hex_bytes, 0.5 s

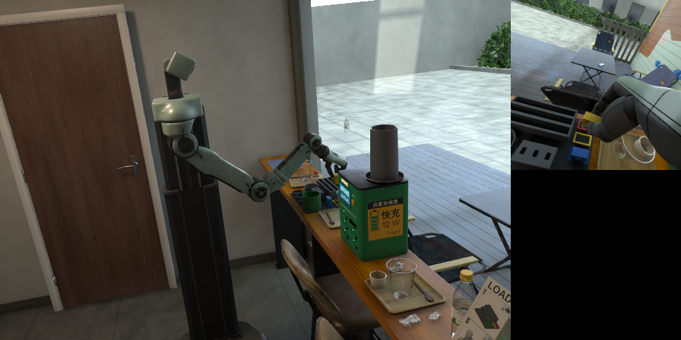R 332 710 1997, -2 94 33, 100 1 3, 6, tips 20 38 149, 21 73 150, 8 54 79, -14 51 70. Base. Camera 881, -3 31 95, 99 11 0

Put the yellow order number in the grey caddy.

71F804B0E89D801639FFF800800800800800800800800800800800800800800800
